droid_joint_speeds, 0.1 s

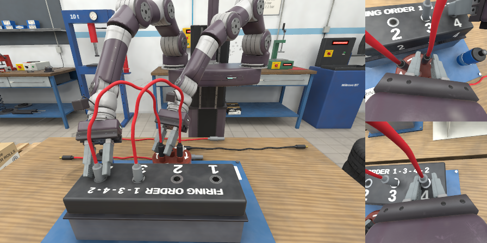R joints 23 44 42 62 115 26 41, 637 -338 154, 74 12 -67, 15 -99 -1, 29. L joints -47 39 65 37 69 -17 127, 517 -205 137, 67 -31 -67, -43 -90 -1, 29. Torso joints 851. Base. Camera 961 -128 425, -91 -3 -41, -3 100 -1

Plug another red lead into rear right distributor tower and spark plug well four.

[0.04, -0.30, 0.14, 0.23, 0.01, 0.00, -0.09, 0.69, -0.04, -0.34, 0.23, 0.18, -0.02, -0.06, 0.03, 0.69, 0.001, 0.000, 0.000, 0.00]
